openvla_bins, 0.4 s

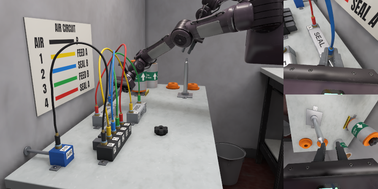R 253 -248 1252, -32 78 54, -95 -24 -22, 27. L -142 16 1030, -55 72 -42, -72 -16 67, 12. Base. Camera 356, -1 -97 -26

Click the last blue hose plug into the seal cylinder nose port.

127 128 128 128 128 128 63 129 131 127 128 128 128 0 128 128 128
